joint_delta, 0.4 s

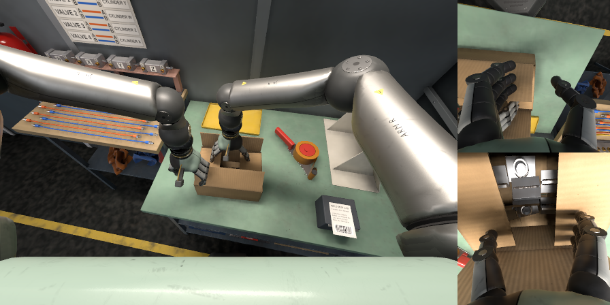R joints 91 5 -116 78 -64 6 81, 545 -5 113, 1 0 -100, 11 99 0, 126, tips 0 -74 146, 23 74 147, 0 75 146, -23 74 146. L joints 103 30 -118 121 -66 -1 81, 422 132 179, 0 0 -100, 11 99 0, 60, tips 0 39 145, 23 -38 147, 0 -38 147, -23 -38 147. Torso joints 831. Base. Head 0 55. Camera 126 1 747, 57 0 -82, 0 -100 0

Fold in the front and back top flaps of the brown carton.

R497500499500501499501500t500498499i500500499m500500500r500499500 L460473479413527487447501t500501500m500500500r500501500 B500500500
